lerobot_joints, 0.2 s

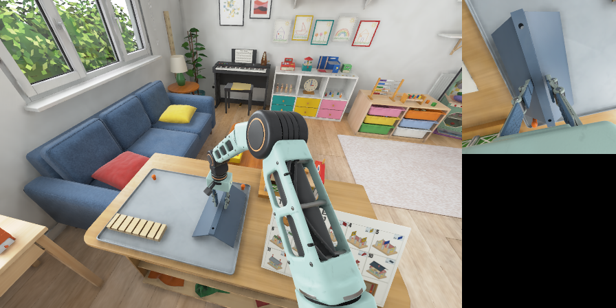R joints -24 56 14 85 -18 42 48, 498 314 93, -1 0 -100, 4 100 0, 34. Torso joints 444. Base. Camera 3 154 811, 75 17 -63, 22 -98 0
{"j1.pos": -24.2, "j2.pos": 55.8, "j3.pos": 14.5, "j4.pos": 84.9, "j5.pos": -17.9, "j6.pos": 42.0, "j7.pos": 48.1, "grip.pos": 25, "t1.pos": 443.6, "forward.pos": 0.0, "left.pos": 0.0, "turn_left.pos": 0.0}

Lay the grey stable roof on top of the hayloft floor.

{"j1.pos": -24.2, "j2.pos": 55.8, "j3.pos": 14.5, "j4.pos": 84.9, "j5.pos": -17.9, "j6.pos": 42.1, "j7.pos": 48.1, "grip.pos": 10, "t1.pos": 443.6, "forward.pos": 0.0, "left.pos": 0.1, "turn_left.pos": 0.0}
